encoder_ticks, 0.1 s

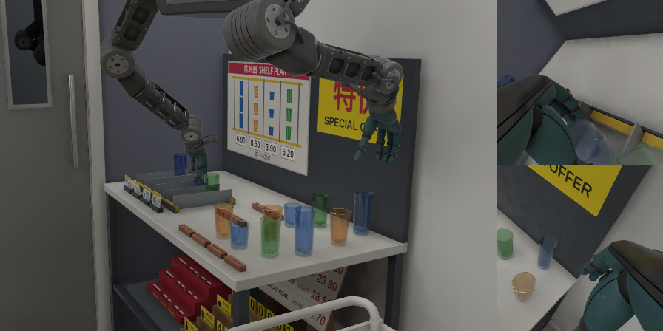R joints -58 2 17 138 32 -54 -11, 194 -284 270, -13 20 -97, 99 -2 -14, 96, tips 15 -12 123, 21 106 124, 4 106 125, -13 107 122. L joints -13 40 -24 77 -11 -37 86, 364 464 64, 0 -1 -100, -79 -61 0, 61, tips 15 -9 124, 24 -85 126, 6 -85 125, -10 -40 66. Torso joints 725. Base. Camera -1003 -910 519, 75 63 -20, 65 -76 1
1385,2074,2242,3616,2418,1430,1928,96,15,-12,123,21,106,124,4,106,125,-13,107,122,1899,2507,1779,2930,1920,1632,3024,61,15,-9,124,24,-85,126,6,-85,125,-10,-40,66,725,0,0,2048

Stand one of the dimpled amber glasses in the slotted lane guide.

1384,2074,2243,3616,2419,1430,1927,96,15,-12,123,21,106,124,4,106,125,-13,107,122,1844,2547,1802,3041,1943,1573,3024,69,15,-5,124,24,-89,126,7,-90,125,-10,-40,65,725,0,0,2048
